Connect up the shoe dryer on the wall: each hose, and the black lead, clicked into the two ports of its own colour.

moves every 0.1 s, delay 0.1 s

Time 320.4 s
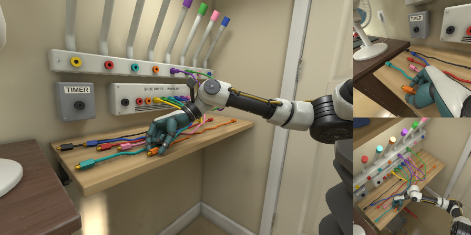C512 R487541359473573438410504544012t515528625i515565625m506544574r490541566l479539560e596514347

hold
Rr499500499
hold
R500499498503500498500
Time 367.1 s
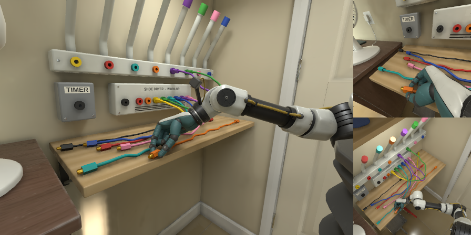C512 R489541355461574445421504561005t515532625i515560626m506543569r490540561l479539555e603517341

R502500498
R503500497m500500497r500501497l500501498
R504501496
Rm500500497l500501498
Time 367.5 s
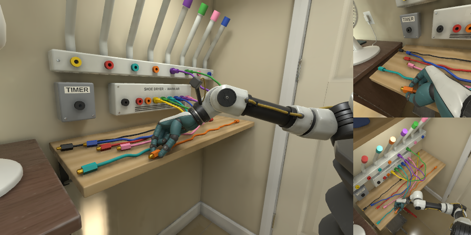C512 R489541354461574445421504561005t515532625i515560626m507544566r490540558l479540553e604517341

hold
Rm500501498r499501499l500501499
hold
hold
Rt502522492i504479491r500502500
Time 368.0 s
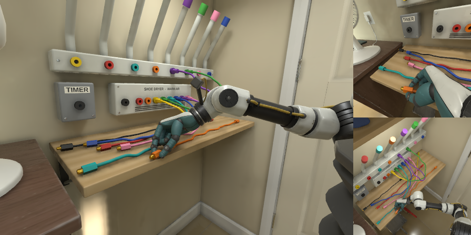C512 R490541354461574445421504561005t515532625i515561626m507545563r490542556l478541551e605516341

Rt503527490i505474489
Rt503528489i505473488
Ri504475489r500500499
hold
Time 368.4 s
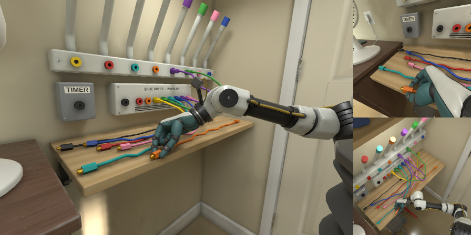C512 R490541354461574445421504561004t515532625i517559626m507545563r490543556l478542551e605516341

hold
hold
R500496499t504532486i504470485
R499491499t505540479i505463478
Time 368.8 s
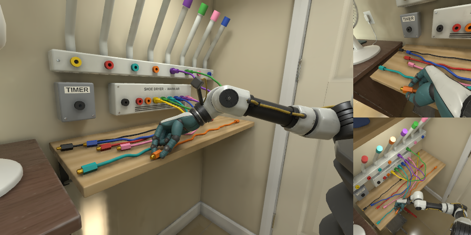C512 R490541354462574445421504561004t514532625i517559626m507545563r490543556l478542551e605516341

R499486500t506542478i507462477
R498482500t507535484i506468483m500501499
R499483500t507527489i504475489r500501499l500501499
R499485500t507521493i503482493
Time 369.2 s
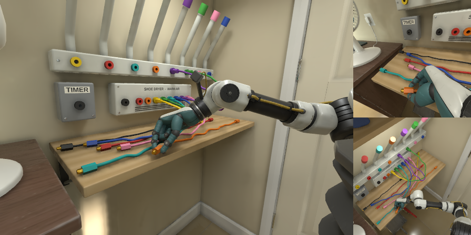C512 R489536354461574445421504561004t510532624i516558625m507545562r490543556l478542551e605514344

hold
R499495499
hold
hold
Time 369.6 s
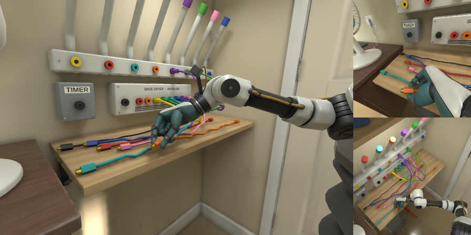C512 R489534355462574445421504561004t511532624i518558625m507545562r490544555l478542550e605512346

hold
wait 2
R500493503
R499488507500501500500
R499480514501506499500
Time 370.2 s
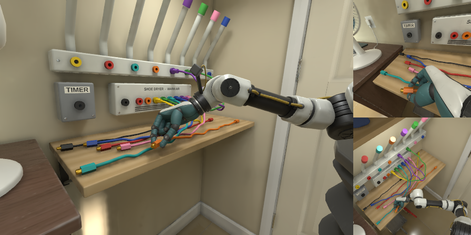C512 R489532356461574445421504562004t511532624i518558625m507545562r490544555l478542550e605510347

R498477518501512498500
R499475520501517498500
R499476520500520498500
R499478519500522498500
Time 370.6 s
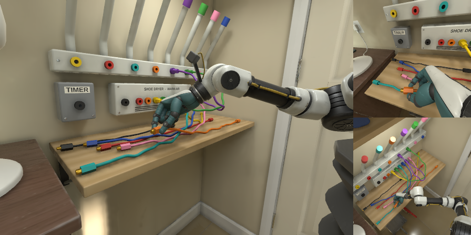C512 R488523365452576455437506577004t511532624i518558625m507545562r490544555l478542550e605507351

R499480519500522497500t506522492i502480492m500500501r500500501l500499501
R500483519501522497500t507526490i503477489
R500485518501521497500t507530488i502474487
R499487518501521497500t507526491i501477490
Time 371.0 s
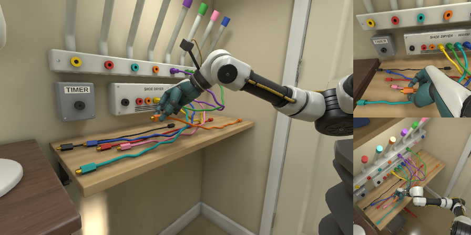C512 R488518372445577468458507590004t510532624i516558625m507545563r490544556l478542551e599512349

R499487517500521497500t508530488i505474488
R499488517500522497500t509533486i504471485
R499489517501521497500t511536483i503468482
R499491517501521497500t513539480i506466479
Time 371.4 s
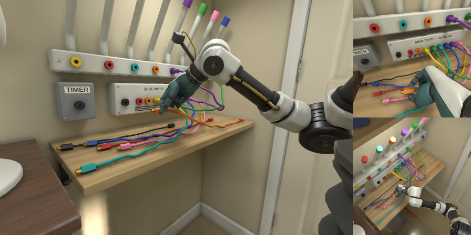C512 R488514380441580485487508599003t508533624i517557625m507546563r490544556l478542551e584520341

R499492517501521497500i507466480
R498493517501522497500
R498493517501522497500
R497494518501522497500
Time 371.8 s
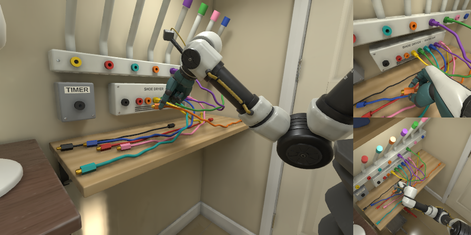C512 R487512388442582502515508599003t507533624i517557625m507546563r490544556l478542551e567524334

R498495518501521497500
R497496519501521496500t514533486i505472486m500500499r500500499
R497496518501521496500t513528489i504477489
R495496519501521497500t513522493i503483493l501501499
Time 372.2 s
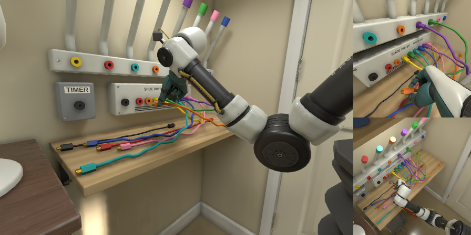C512 R486511395448584515538507592003t508533624i517557625m507546562r490543556l478542551e553522330

R495497520501522497500t512521493i502483493
R494498521501522497500t511520493i502484493l501500500
R493499522501522497500t508521493i501483493
R492500522501521497500m500500501
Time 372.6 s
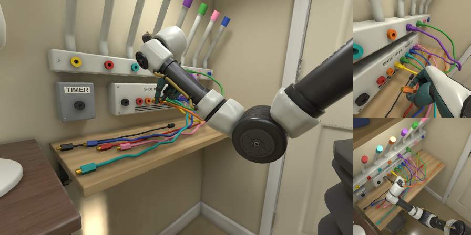C512 R484512405459586531565504576005t513532625i516559625m507545562r490544555l478542550e541517330

R491501522502519497500
R490501521501517498500t504520493
R490502519501514498500
R491501515501511499500
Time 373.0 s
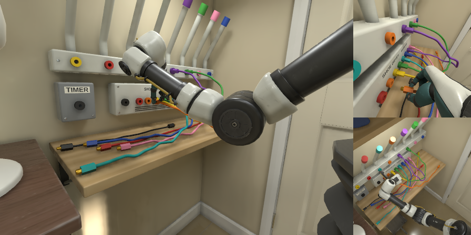C512 R481513412468586539578501562005t513532624i516559625m507545563r490544555l478542550e532508332

R493502509501508499500
R496500504
R498498502500502500500
hold
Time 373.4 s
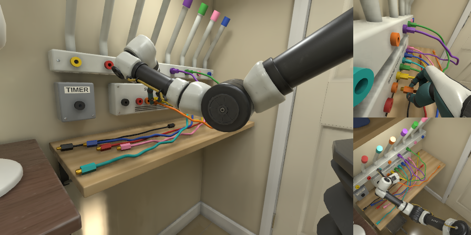C512 R479514416472586542583500556005t512532624i516559625m507545563r490544555l478542550e528504333

hold
Rt504520494
hold
hold
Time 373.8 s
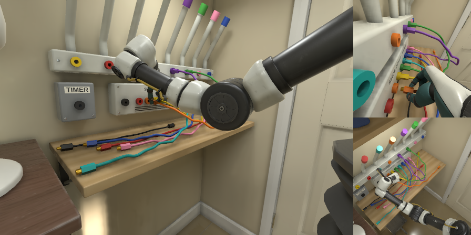C512 R479514416472586541583500556005t511532625i516558625m507545563r490544555l478542550e528504333

hold
hold
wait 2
R498497501501501500500t504520493i503482493
R496496503502501501500
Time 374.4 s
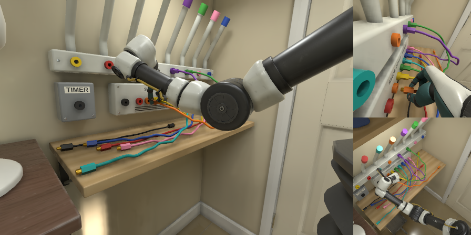C512 R479514416472586542583500556005t511532625i516558625m507545563r490544555l478542550e528504333

R493496505
R494497505501501501500
R496498503
hold
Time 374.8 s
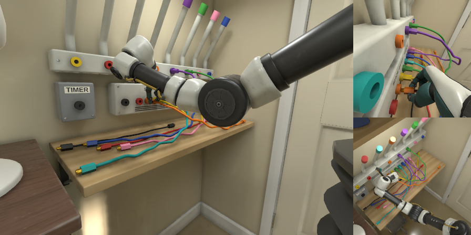C512 R477513418472586543583500555004t508533624i516559625m507545563r490544555l478542550e526501334

R499498500t508523492i504477490
Rt509526490i505474488
Rt509530488i505471485
Rt510532486i504468482
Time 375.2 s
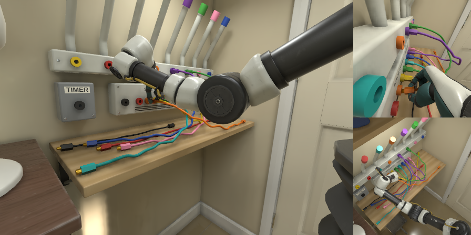C512 R477513418472585544584500555003t508534624i517558625m507545563r490544555l478542550e526501334

Rt512535484i506465480
Rt513537482i507464479
R499499498
R500499497
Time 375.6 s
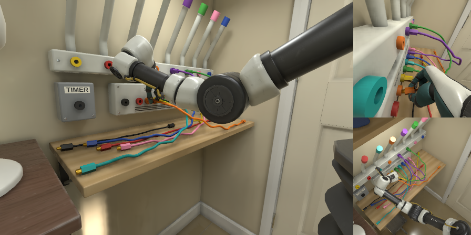C512 R477513419472585544584500555002t507534623i516558625m507545563r490544555l478542550e526501334

R502499496
R503499495
R504498495t514535483i506468482
R504497496t514528489i504476488m500500499
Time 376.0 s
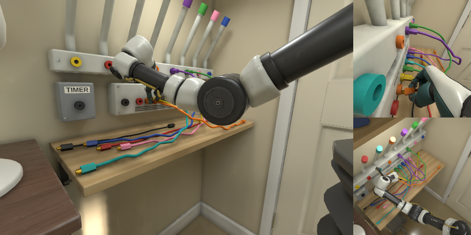C512 R477513418471585544583500555002t505534623i517556624m507545563r490544555l478542550e527502333

Rt514521493i502483493r499500499l500501499
Rt514519494i501485494r499500500
Rl500500501
hold
